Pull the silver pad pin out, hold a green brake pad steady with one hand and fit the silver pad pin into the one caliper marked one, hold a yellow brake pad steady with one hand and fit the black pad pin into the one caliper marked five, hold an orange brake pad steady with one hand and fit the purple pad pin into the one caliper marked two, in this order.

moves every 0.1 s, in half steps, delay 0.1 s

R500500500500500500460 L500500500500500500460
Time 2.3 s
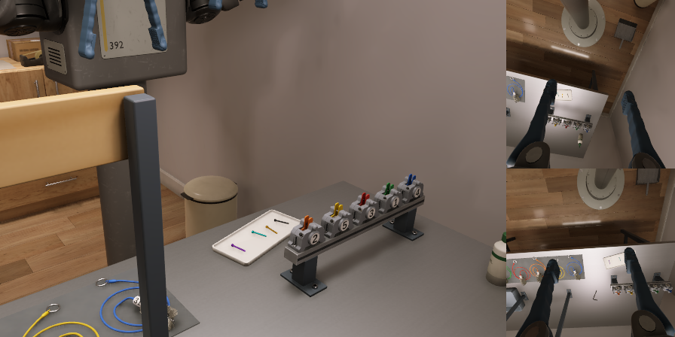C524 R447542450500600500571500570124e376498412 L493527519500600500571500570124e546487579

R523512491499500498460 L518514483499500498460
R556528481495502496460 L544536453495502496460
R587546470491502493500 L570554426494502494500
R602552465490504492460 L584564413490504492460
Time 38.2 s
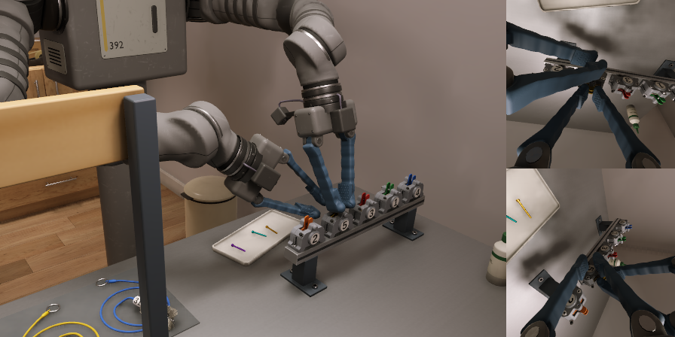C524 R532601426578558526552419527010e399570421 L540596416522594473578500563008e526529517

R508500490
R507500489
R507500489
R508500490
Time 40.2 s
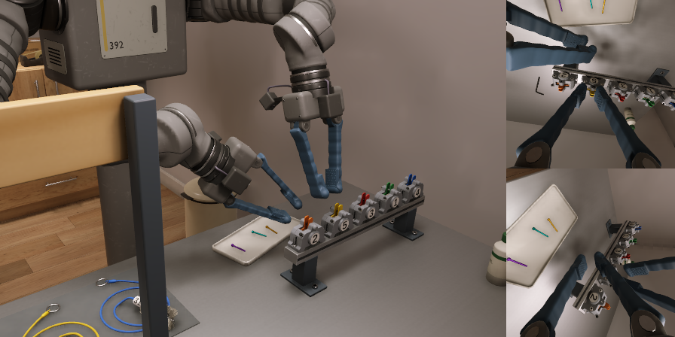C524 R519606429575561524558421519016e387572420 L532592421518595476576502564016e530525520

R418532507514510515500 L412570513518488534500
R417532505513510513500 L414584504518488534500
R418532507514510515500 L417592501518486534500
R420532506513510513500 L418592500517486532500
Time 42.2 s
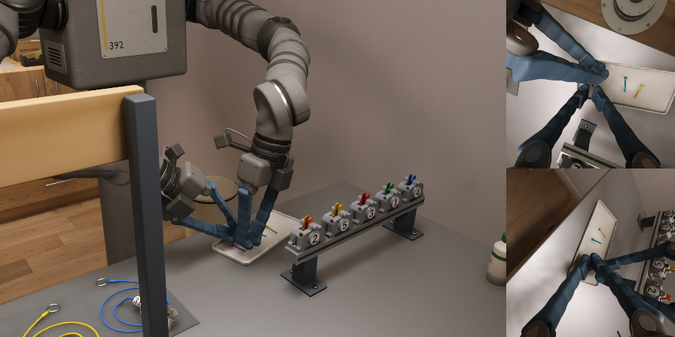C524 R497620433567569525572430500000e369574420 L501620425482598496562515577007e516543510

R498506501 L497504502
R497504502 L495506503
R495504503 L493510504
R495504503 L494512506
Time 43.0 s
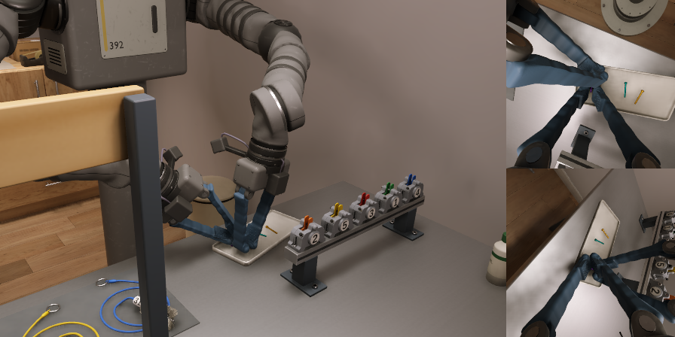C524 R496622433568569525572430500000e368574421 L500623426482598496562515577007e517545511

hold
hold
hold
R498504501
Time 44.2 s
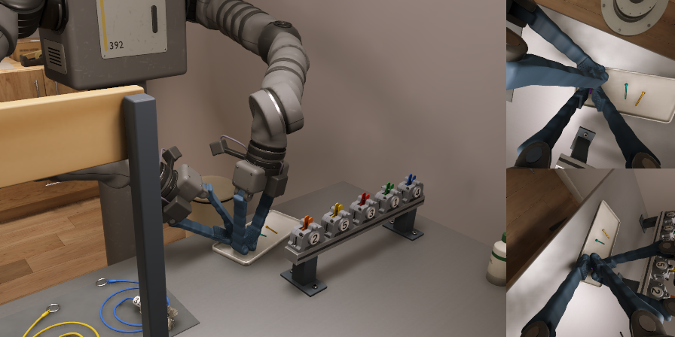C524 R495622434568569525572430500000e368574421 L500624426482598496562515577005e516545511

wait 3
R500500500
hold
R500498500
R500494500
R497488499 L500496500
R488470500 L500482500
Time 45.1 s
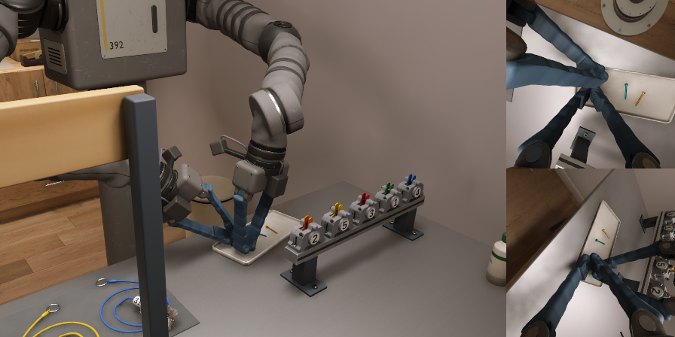C524 R495621434567569525572430500000e368574421 L500624426482598496562515577001e516545511

R478456499 L500470500
R479462501 L500472500e506492503
R487478501 L500484500
hold
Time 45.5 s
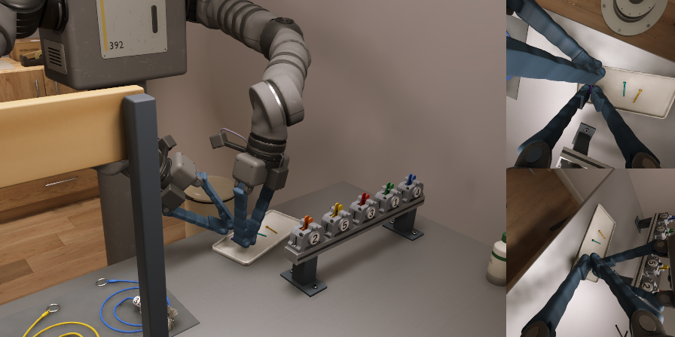C524 R493616433568569525572430500000e365571419 L500620426482598496562515577001e518543511

R499498498
hold
R502500499497500499512 L502500499
R509496495487496494500 L509490495498502497500
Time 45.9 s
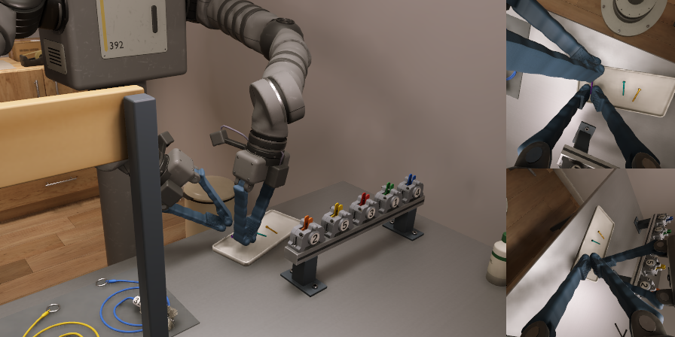C524 R492615434567569525572430500000e365570419 L500619426482598496562515577001e517544511

R518492492473494486500 L517480490497504490500
R525490487464490482500 L522470487495506487500
R528488488460490480500e500514507 L524468486495508487500
R527488486459490478500 L524468486495508487500
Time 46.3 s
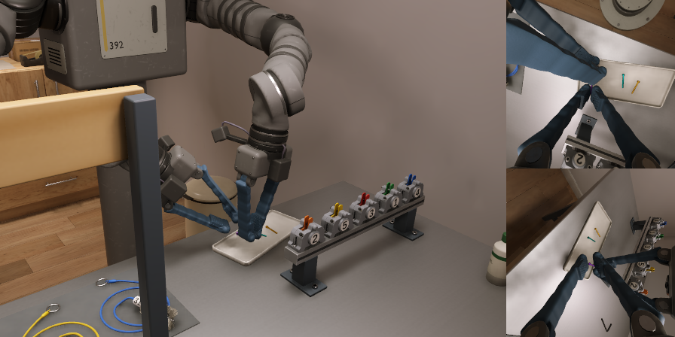C524 R495613432572567517566426514012e365570419 L502616425487599494564513575001e518541511

R527488486459490478500 L526470485496508486500
R527486486459490478500 L526468485496508486500
R528486488459492478500 L526468485496508486500
R528486488459492478500 L526468485495508487500
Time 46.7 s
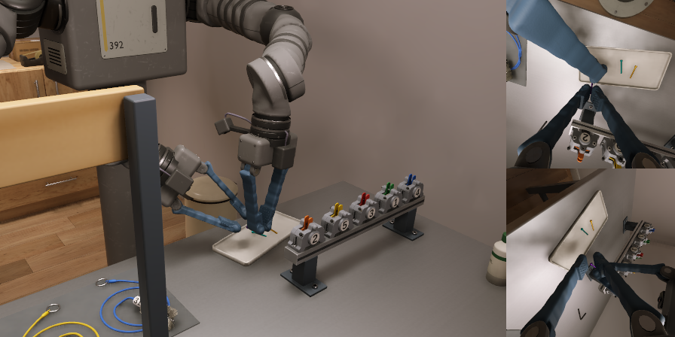C524 R500611429579561506555424536012e365573421 L507611422494600492569510572001e517537510

R528486488459490478500 L524468486494508485500
R527486486459490478500 L524468486495508487500
R527488486459490478500 L526468485496508486500
R526486489461490477500 L526468485496508486500
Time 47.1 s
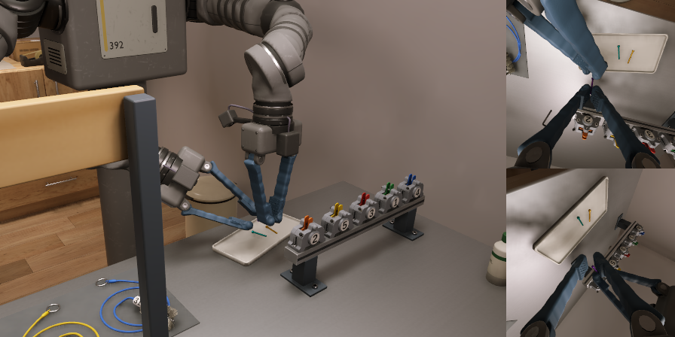C524 R504609428586552499544429555012e365576422 L511606420501599489573507569001e517532510

R528486488459490478500 L526468485496508486500
R526486489459492478500e504542530 L527468486494508485500
R528484488462492479500e506550538 L524470486495508487500
R523482488473494486500e510546533 L520472486
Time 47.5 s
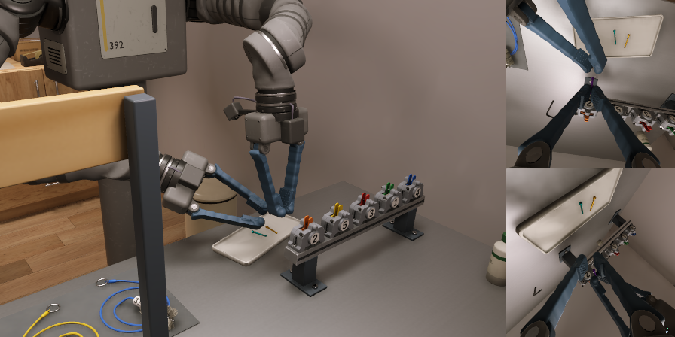C524 R509606425592537492530441575012e365580425 L516600417510599486577502564001e517528509

R522478489486498492500e516530523 L513476487
R515484491e513516511 L508484493
R509490495e508508505
hold
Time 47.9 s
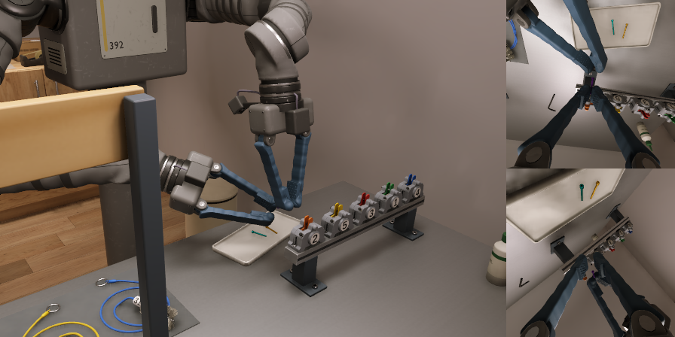C524 R513603424594532491526447581012e368586430 L518596415512598485578500563001e516526508

hold
hold
R506492494503498501500
R512486488504498502500
R511482484
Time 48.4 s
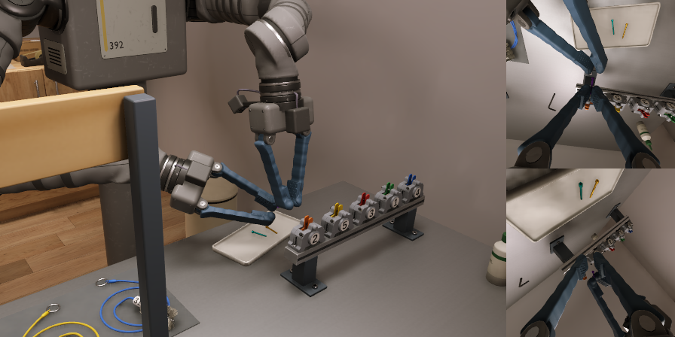C524 R513603424594532491526447581012e368586430 L518595415512598485578500563001e516526508

R509488488
R505492492
hold
hold
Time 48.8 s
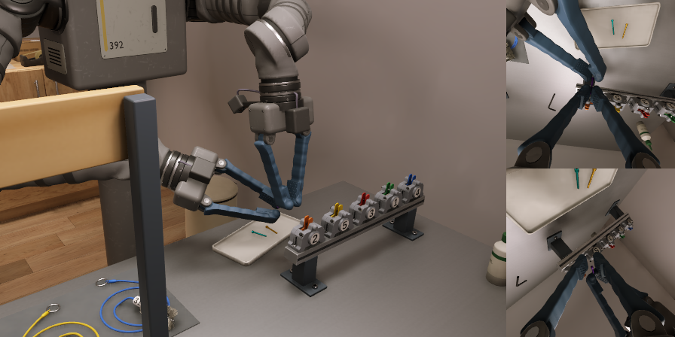C524 R515601421594533492526446580012e370583427 L518595415512598485578500563001e516526508

hold
R500500500500500500488
hold
hold
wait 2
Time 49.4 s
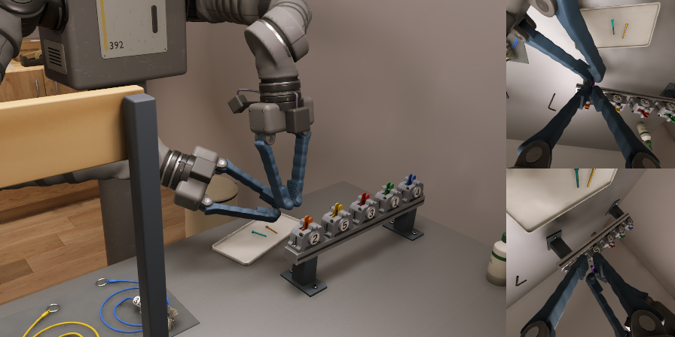C524 R515600421594533492526446580005e370583427 L518595415512598485578500563001e516526508

hold
hold
hold
L500500500500500500512
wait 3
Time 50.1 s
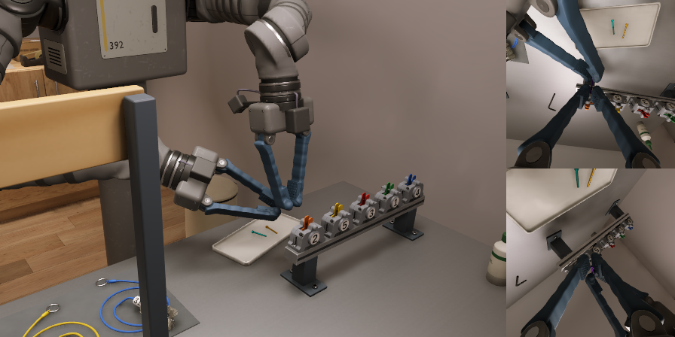C524 R515600421594533492526446580004e370583427 L518595415512598485578500563003e516526508

L501494497499500498500
L504484495495500496500
R500500500509498504500 L508480490494500494500
R501500502522498510500 L512488486492500495500
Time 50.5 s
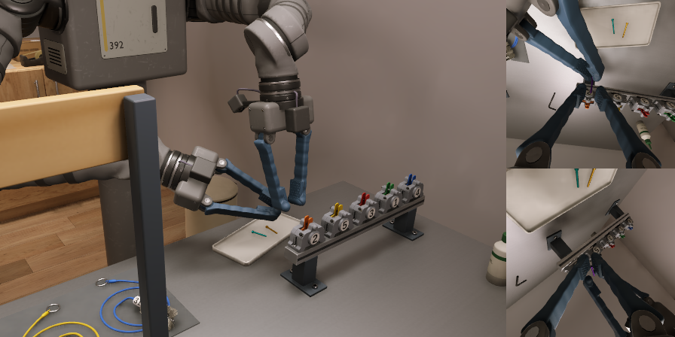C524 R515600421594533492526446580004e370583427 L518595415513598484578500563018e516525508

R499498503535496516500 L515500482494500494500
R498498504540496520500 L515508482494500494500
R498498501541496522500 L517508481494500494500
R502498496543496521500 L517508478492500495500
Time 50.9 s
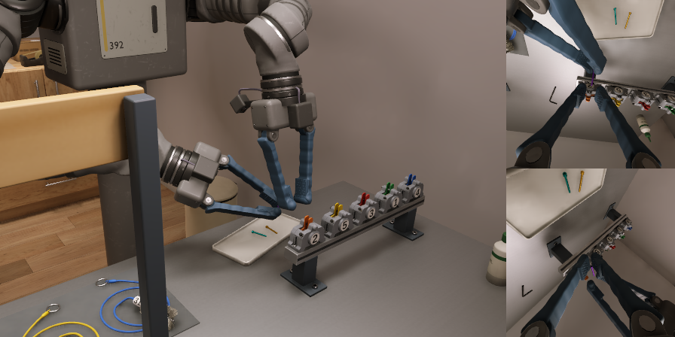C524 R515600422591541500529435570004e372577422 L520593412516597481578500563018e515525508

R507498491543496521500 L522506475492500495500
R509498488543496521500 L523508472492500495500
R512496488543496521500 L521510473494500494500
R510496489543496521500 L516514476494500494500
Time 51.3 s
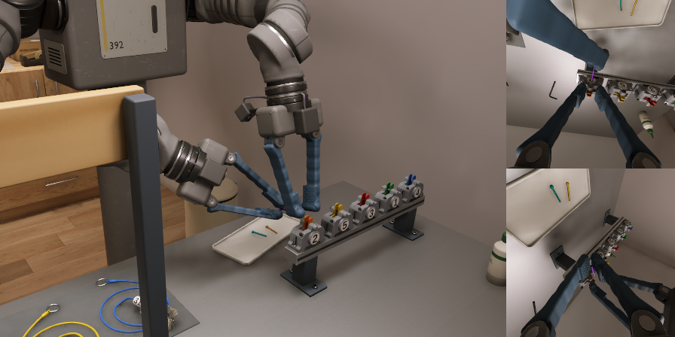C524 R516600420586550513537424553004e377570418 L524595408519595477578500563018e513527507

R508496493536496518500 L511512484494500494500
L507508491
hold
R500500500
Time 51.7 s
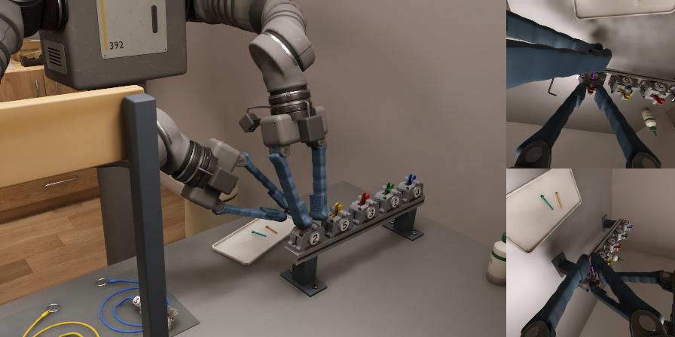C524 R517599419580555526544418537004e383567417 L526597405522594474578500563018e511529505

hold
hold
R503498498503500501500 L500500500500500500490
R504498495505502504500
R506498494
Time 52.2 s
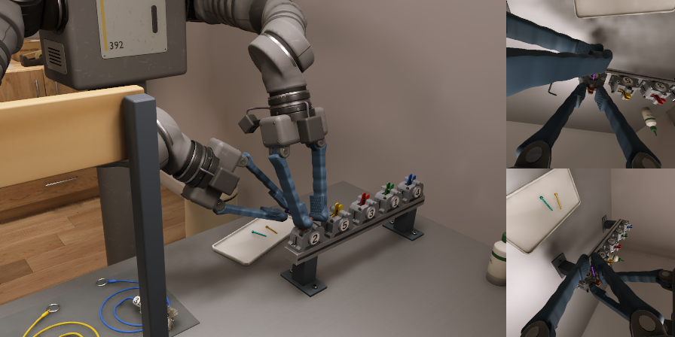C524 R517599419579555527545418535004e383567416 L526597405522594474578500563018e511529505

R505500492
R506502494
R506500494
R506500494 L500498500
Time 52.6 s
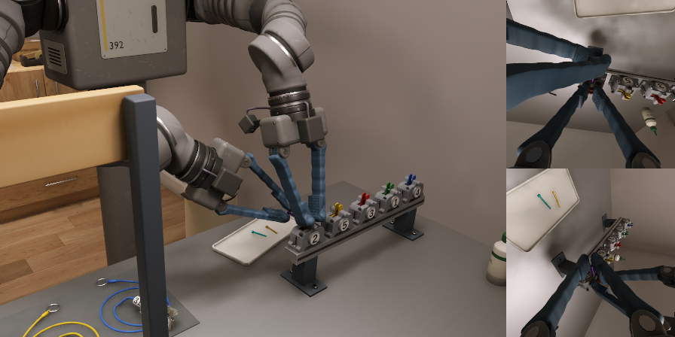C524 R518599418578556527546418534004e385566416 L526597405522594474578500563008e511529505

R505500492
hold
R503500494500500500500
hold
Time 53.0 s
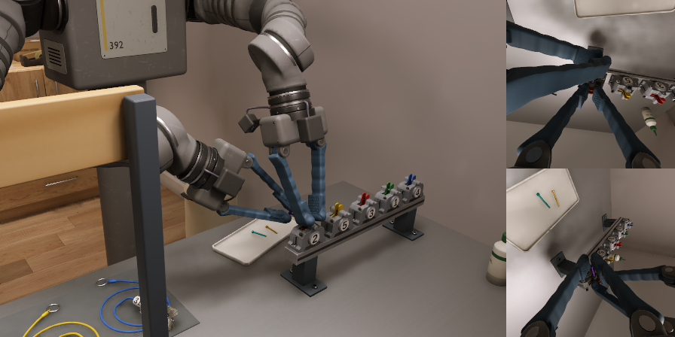C524 R519599417578556528546418534004e386566416 L526597405522594474578500563008e511529505

hold
hold
R499500498
R497500502
R492500507
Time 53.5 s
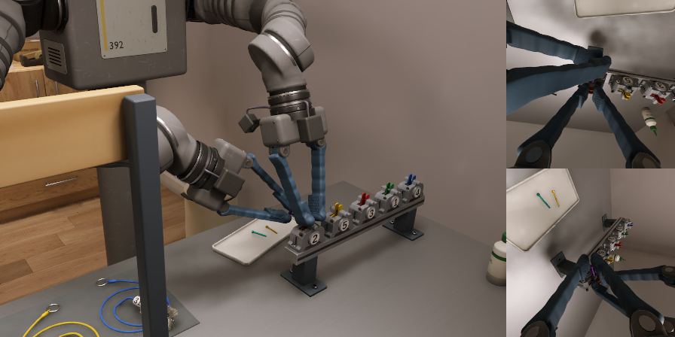C524 R519599417578556528546418534004e386566416 L526597405522594474578500563008e511529505

R489500513
hold
R495500508
hold
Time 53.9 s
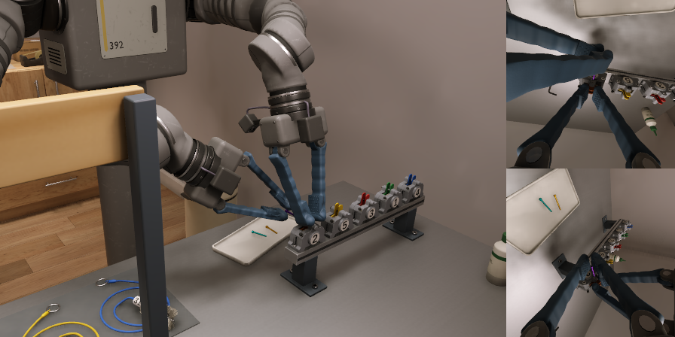C524 R517599419578556527546418534004e384566416 L526597405522594474578500563008e511529505

hold
hold
R502500496501498502500
R505500492504496502500
R507500491
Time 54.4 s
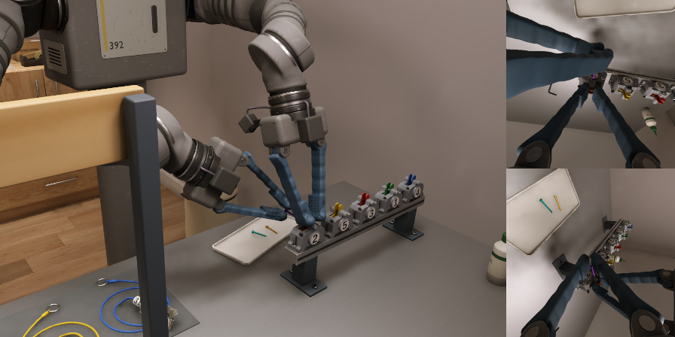C524 R517599419578556528546418534004e384566416 L526597405522594474578500563008e511529505

R505500492
R506500494
R506500494
R506500494
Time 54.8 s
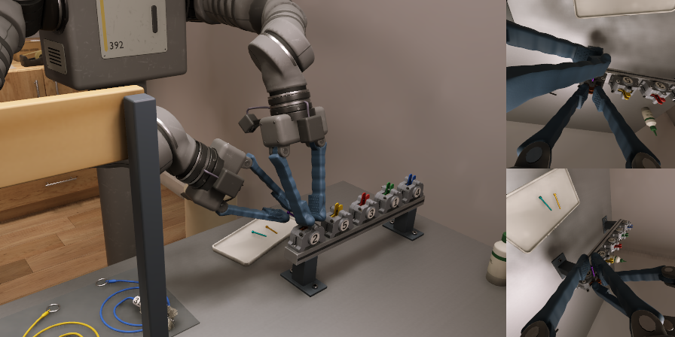C524 R518599418577556530547418534004e386566416 L526597405522594474578500563008e511529505

R505500492
hold
hold
hold
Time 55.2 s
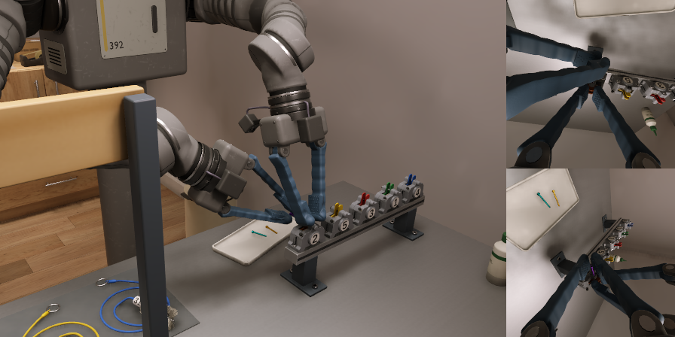C524 R519599417577556530547418534004e387565416 L526597405522594474578500563008e511529505

hold
R502500499
R502500496
R504500495
R506500494 L500498500
R504500495
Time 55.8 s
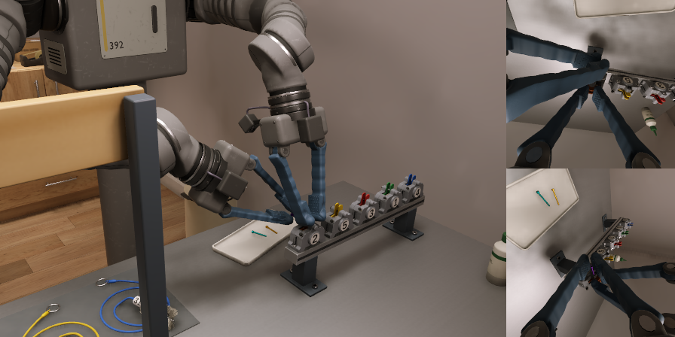C524 R519599416577556530547418534004e388565416 L526597405522594474578500563008e511529505

R504500495
R504500495
R507500491
R508500490
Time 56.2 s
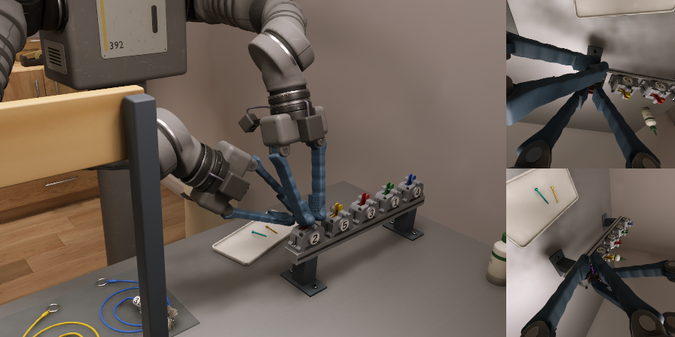C524 R520599415577556530547418533004e389565416 L526596405522594474578500563008e511529505

R510500489
R507500491
hold
R502500496
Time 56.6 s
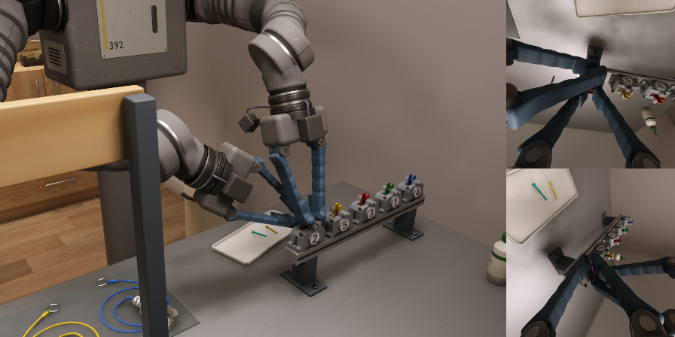C524 R521599414577556530547418533004e391565416 L526596405522594474578500563008e511529505

hold
hold
R502500499500500500510
R502500499500500500504
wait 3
